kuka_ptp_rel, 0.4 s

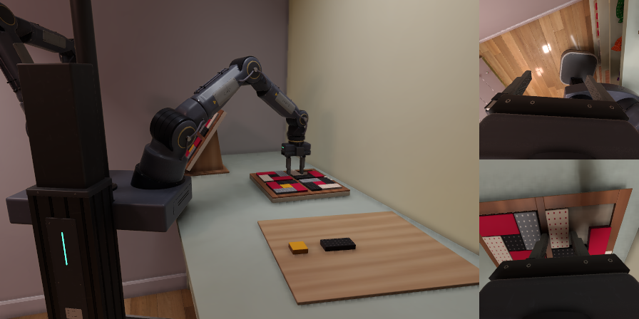R joints 29 48 -26 66 6 54 -70, 453 -581 40, 0 0 -100, 37 -93 0, 46. L joints 1 -5 3 106 -20 80 6, 341 286 314, 0 0 -100, 0 -100 0, 110. Torso joints 523. Base. Camera -914 -536 436, 96 13 -25, 13 -99 -1

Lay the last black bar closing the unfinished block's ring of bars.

R: PTP_REL {A1 -0.38, A2 -0.92, A3 -0.16, A4 0.28, A5 -0.26, A6 0.64, A7 0.12}
R: GRIP(53.3)
